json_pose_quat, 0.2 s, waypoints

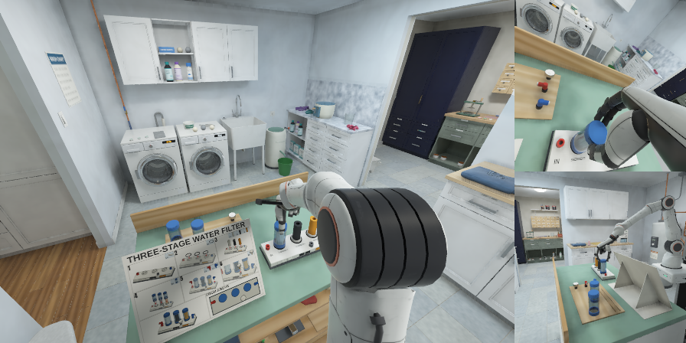R 654 -97 1022, 1 2 -100, 95 -30 0, 49, tips 20 30 177, 34 100 178, 9 100 178, -14 61 79, -31 59 72. Base. Camera 31 137 1644, 86 -18 -48, -20 -98 0
{"arm": {"position": [0.654, -0.097, 1.022], "rotation": [0.005, -0.805, -0.593, -0.007], "gripper": 0.049, "thumb": [0.020, 0.030, 0.177], "index": [0.034, 0.100, 0.178], "middle": [0.009, 0.100, 0.178], "ring": [-0.014, 0.061, 0.079], "little": [-0.031, 0.059, 0.072]}, "base": [0.000, 0.000, 0.000]}

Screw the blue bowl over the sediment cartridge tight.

{"arm": {"position": [0.653, -0.096, 1.020], "rotation": [0.002, -0.842, -0.539, -0.003], "gripper": 0.034, "thumb": [0.024, 0.048, 0.174], "index": [0.032, 0.092, 0.177], "middle": [0.009, 0.091, 0.176], "ring": [-0.014, 0.062, 0.079]}}
